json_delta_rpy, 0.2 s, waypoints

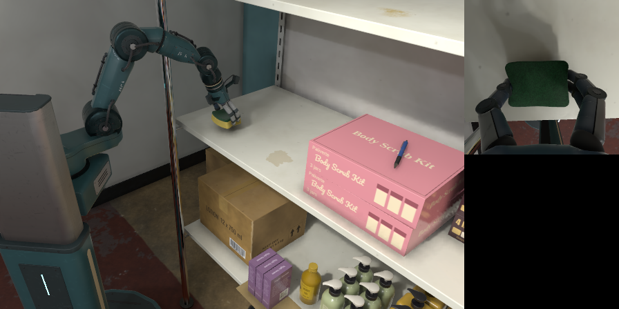R 385 -431 573, 26 -27 -93, -71 -71 0, 73, tips 0 -47 122, 10 40 123, -10 40 123. Camera -814 -567 1174, 84 8 -53, 10 -99 0

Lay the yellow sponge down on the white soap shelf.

{"arm": {"position": {"x": 15.8, "y": 12.9, "z": -11.8}, "rotation": {"roll": 0.1, "pitch": -0.1, "yaw": 0.1}, "grip": 0.55, "thumb": {"thumb_x": 0.0, "thumb_y": 5.4, "thumb_z": 0.6}, "index": {"index_x": 0.0, "index_y": -4.1, "index_z": 0.0}, "middle": {"middle_x": 0.0, "middle_y": -4.6, "middle_z": 0.0}}}
